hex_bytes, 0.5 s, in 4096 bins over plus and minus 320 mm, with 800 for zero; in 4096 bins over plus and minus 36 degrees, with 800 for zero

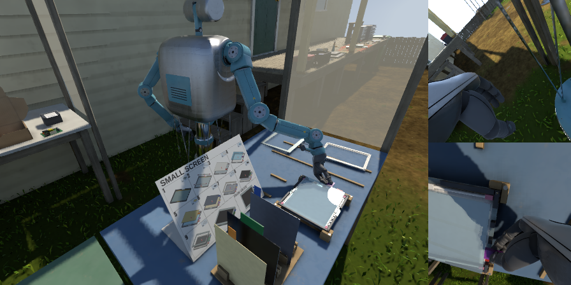R 484 648 728, 23 23 -94, 5 97 25, 0, tips 15 39 124, 21 53 126, 4 54 125. L -239 819 1465, 0 100 0, -77 0 -63, 40, tips 15 -19 125, 21 -75 125, 4 -75 126. Base. Camera 1552, -2 50 87, 100 4 0

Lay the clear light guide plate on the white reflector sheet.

81284481583E80776CFFF800800800800800800800800800800800800800800800933800800800800800800800800800800800800
